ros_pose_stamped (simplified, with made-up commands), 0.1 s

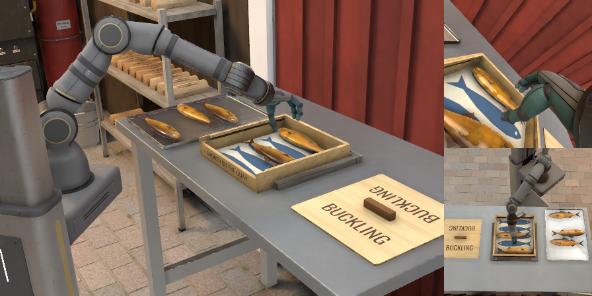R 325 -521 955, 20 -16 -97, 73 -63 26, 56, tips 13 5 104, 18 73 105, 4 73 105. Base. Camera -1084 -807 1525, 87 29 -41, 29 -96 -5
pose: {position: {x: 0.3255, y: -0.5213, z: 0.9555}, orientation: {x: 0.901, y: 0.413, z: 0.057, w: 0.116}}
gripper: {position: 0.0559}
thumb: {thumb_x: 0.0128, thumb_y: 0.0047, thumb_z: 0.1045}
index: {index_x: 0.0183, index_y: 0.0731, index_z: 0.1052}
middle: {middle_x: 0.0036, middle_y: 0.0734, middle_z: 0.1052}
base: {forward: 0.0000, left: 0.0000, turn_left: 0.000}

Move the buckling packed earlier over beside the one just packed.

pose: {position: {x: 0.2908, y: -0.5044, z: 0.9507}, orientation: {x: 0.908, y: 0.418, z: 0.014, w: 0.031}}
gripper: {position: 0.0565}
thumb: {thumb_x: 0.0129, thumb_y: 0.0044, thumb_z: 0.1045}
index: {index_x: 0.0182, index_y: 0.0733, index_z: 0.1052}
middle: {middle_x: 0.0036, middle_y: 0.0736, middle_z: 0.1052}
base: {forward: 0.0000, left: 0.0001, turn_left: 0.000}
